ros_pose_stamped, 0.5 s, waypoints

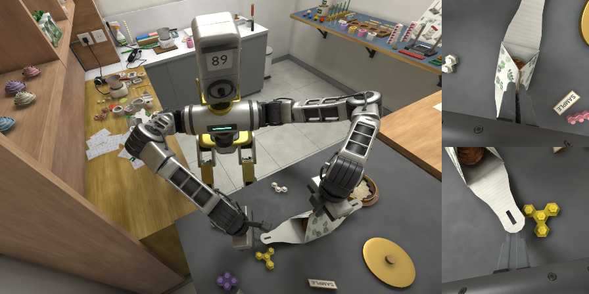R 487 94 45, 2 45 -89, 100 -6 0, 0. L 441 280 115, 0 0 -100, 96 29 0, 3. Base. Camera 690 32 721, -66 -5 -75, 2 100 -9
right_pose: {position: {x: 0.4867, y: 0.0938, z: 0.0446}, orientation: {x: -0.708, y: -0.667, z: -0.169, w: 0.160}}
right_gripper: {position: 0.0000}
left_pose: {position: {x: 0.4411, y: 0.2805, z: 0.1146}, orientation: {x: 0.596, y: 0.803, z: 0.000, w: 0.001}}
left_gripper: {position: 0.0027}
base: {forward: 0.0000, left: 0.0000, turn_left: 0.000}

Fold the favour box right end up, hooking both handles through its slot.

right_pose: {position: {x: 0.4772, y: 0.1240, z: 0.0846}, orientation: {x: -0.698, y: -0.657, z: -0.205, w: 0.196}}
left_pose: {position: {x: 0.4402, y: 0.2804, z: 0.1145}, orientation: {x: 0.596, y: 0.803, z: 0.002, w: 0.002}}
left_gripper: {position: 0.0014}
base: {forward: 0.0003, left: 0.0001, turn_left: 0.000}
